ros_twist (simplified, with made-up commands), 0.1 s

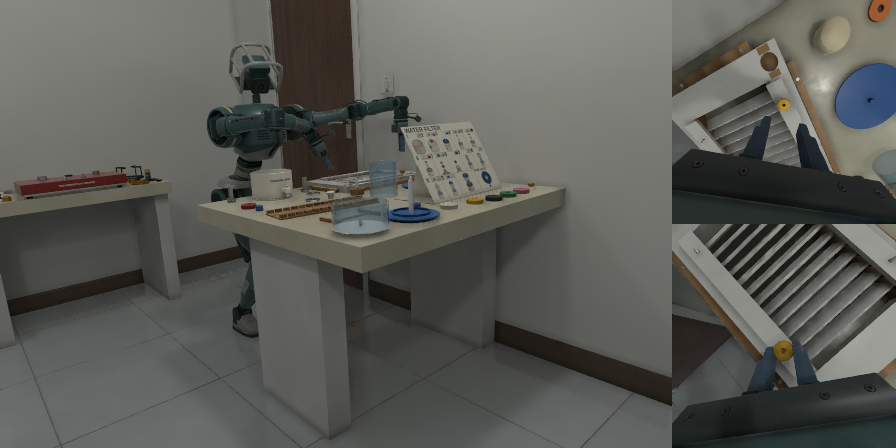R 321 167 827, 27 34 -90, 78 -63 0, 24. L 580 385 892, 0 0 -100, 67 -74 0, 36. Base. Camera 1826 -1471 1055, -66 72 -22, 75 66 -6

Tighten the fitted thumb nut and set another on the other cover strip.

right_twist: {linear: {x: 0.000, y: 0.000, z: 0.000}, angular: {x: 0.00, y: 0.00, z: 0.00}}
right_gripper: {position: 0.000}
left_twist: {linear: {x: 0.000, y: 0.000, z: 0.000}, angular: {x: 0.00, y: 0.00, z: 0.00}}
left_gripper: {position: 0.036}
cmd_vel: {linear: {x: 0.000, y: 0.000}, angular: {z: 0.00}}
